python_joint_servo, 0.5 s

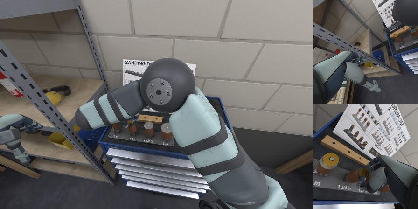R joints 137 -15 46 90 72 -29 52, 497 -60 102, 0 0 -100, 55 -84 0, 11, tips 14 23 91, 16 55 92, 6 38 53, -8 36 47. L joints 169 45 60 126 73 -23 -12, 398 198 273, 1 -1 -100, -100 0 -1, 81, tips 13 10 103, 18 -89 104, 3 -89 105, -11 -90 102. Torso joints 769. Base. Camera 130 -32 548, 67 -29 -68, -39 -92 0
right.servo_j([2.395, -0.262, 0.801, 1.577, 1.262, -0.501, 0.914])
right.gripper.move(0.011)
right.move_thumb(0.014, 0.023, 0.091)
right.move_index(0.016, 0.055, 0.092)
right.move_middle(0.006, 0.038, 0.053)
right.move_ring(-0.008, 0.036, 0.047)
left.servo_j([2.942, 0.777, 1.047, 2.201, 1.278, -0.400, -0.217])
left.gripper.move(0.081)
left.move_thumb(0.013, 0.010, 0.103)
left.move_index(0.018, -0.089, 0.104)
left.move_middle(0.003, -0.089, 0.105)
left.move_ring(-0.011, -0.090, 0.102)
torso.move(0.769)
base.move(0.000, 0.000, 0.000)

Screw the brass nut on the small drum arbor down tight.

right.servo_j([2.481, -0.086, 0.819, 1.852, 1.032, -0.207, 0.658])
right.gripper.move(0.015)
right.move_thumb(0.014, 0.019, 0.091)
right.move_index(0.015, 0.058, 0.092)
right.move_ring(-0.008, 0.035, 0.048)
left.servo_j([2.943, 0.775, 1.048, 2.201, 1.278, -0.401, -0.215])
